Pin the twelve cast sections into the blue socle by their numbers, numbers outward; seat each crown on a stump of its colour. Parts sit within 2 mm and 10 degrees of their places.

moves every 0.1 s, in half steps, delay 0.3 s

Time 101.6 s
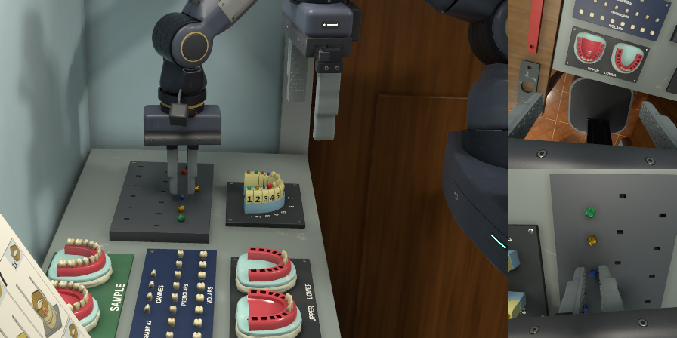C524 R478636541500600500401500488014e530528573 L519578469500600500480500598110e591496447

R502506499500502500500
R502512499500504500500
R502514499500504500500
R502510499500502500497
R502504499500500500496
hold
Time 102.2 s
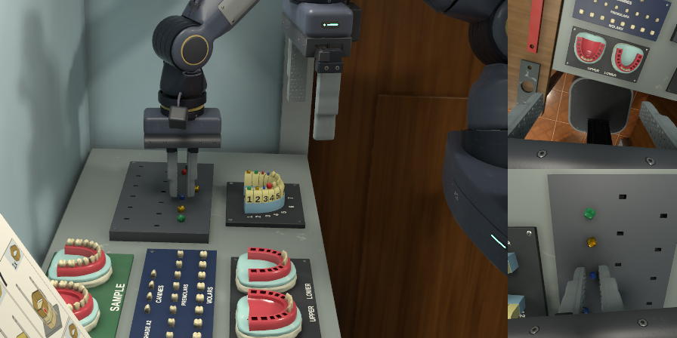C524 R478637541500600500401500489014e529528573 L519578469500600500480500598110e590496447

hold
R502498499500500500497
hold
hold
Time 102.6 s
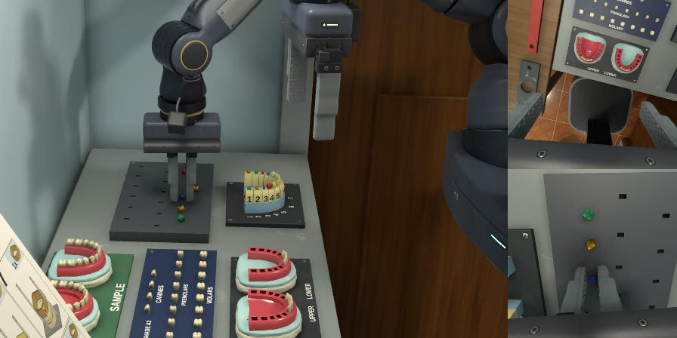C524 R478639541500600500401500490010e529529572 L519578469500600500480500598110e590496447

hold
R503496501
R503486501
R504472501500502500500
R512454498500514500500
R522442497500530500500
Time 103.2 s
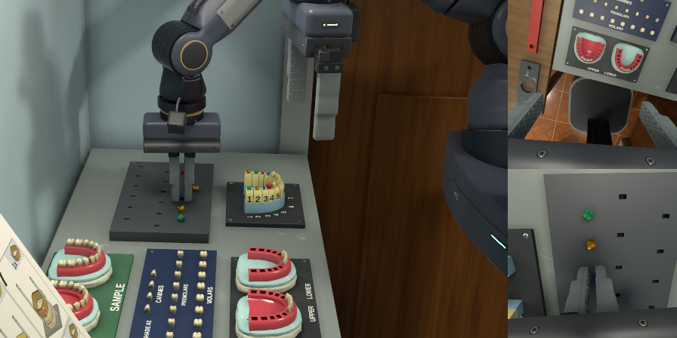C524 R478638541500600500401500490007e529529573 L519578469500600500480500598110e590496447

R537448499500550500500
R547464498500564500500
R552480498502570499500
R551490496502572499500
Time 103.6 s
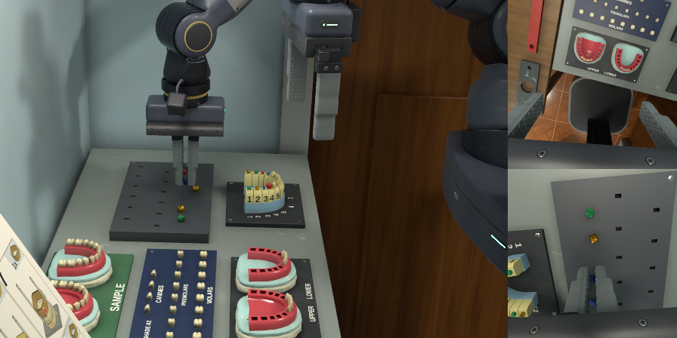C524 R480630541500600500400500500007e533523573 L519578469500600500480500598110e590496447

R552496498500572500500
R552498498500572500500
R552498498500572500500
R551500496500570500500
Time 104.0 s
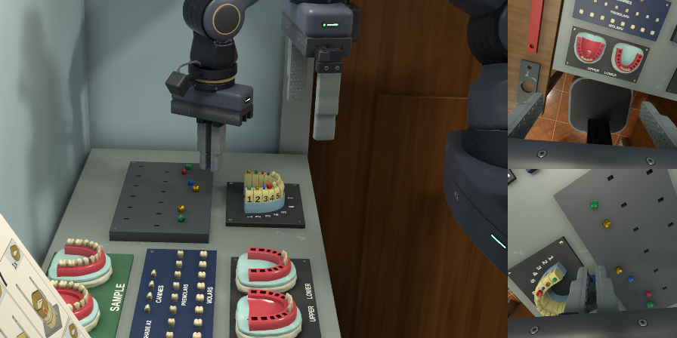C524 R490625540500600500412500547007e540514570 L519578469500600500480500598110e590496447

R547504498500566500500
R541508498500556500500
R529510499500540500500
R519512500500524500500
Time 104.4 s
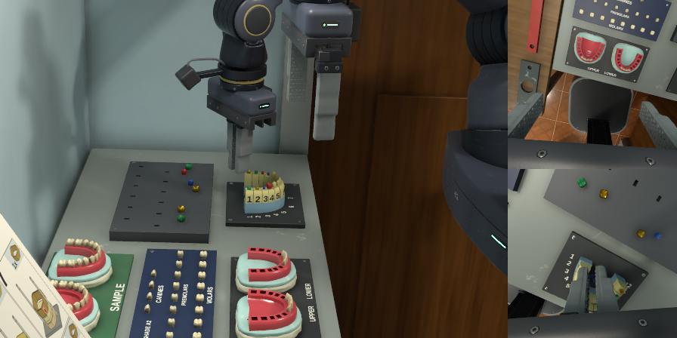C524 R500625540500600500446500584007e546509566 L519578469500600500480500598110e590496447

hold
R504504501500502500500
R502500499
hold
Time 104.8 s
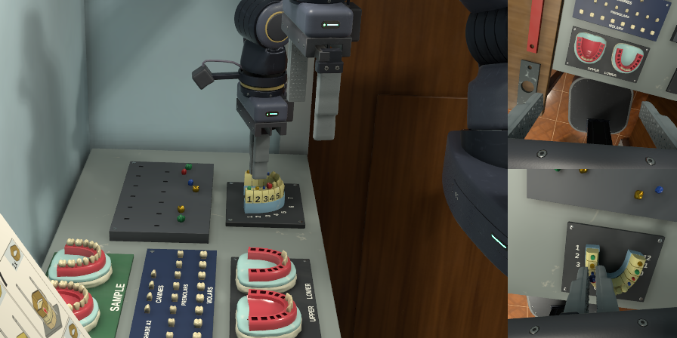C524 R506628540500600500475500597007e548507563 L519578469500600500480500598110e590496447

hold
hold
R503506501
R504514501
R504516501
